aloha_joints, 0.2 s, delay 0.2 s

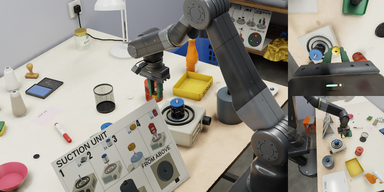R joints 5 43 76 0 61 -93, 599 -108 159, -1 0 -100, 100 -3 -1, 27. Torso joints 421. Camera -373 1040 1157, 56 -62 -56, -78 -63 -8
[0.079, 0.744, 1.331, 0.000, 1.070, -1.618, 0.25, 0.421]

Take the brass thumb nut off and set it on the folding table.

[0.046, 0.911, 1.156, -0.001, 1.078, -1.307, 0.00, 0.421]
